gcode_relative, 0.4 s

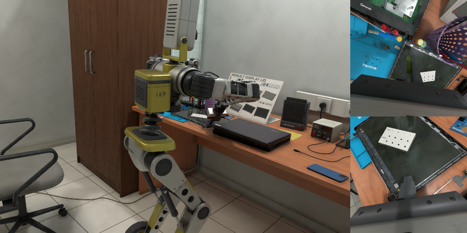R 427 200 772, 13 63 -77, 98 -21 -1, 0. L 490 498 886, 9 0 -100, 42 -90 4, 10. Base. Camera -632 -1185 1320, 48 83 -29, 87 -49 4

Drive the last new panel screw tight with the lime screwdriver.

T2 G91 G1 X-20.0 Y-21.2 Z7.4 A-2.2 B1.6 C36.6 S0.2
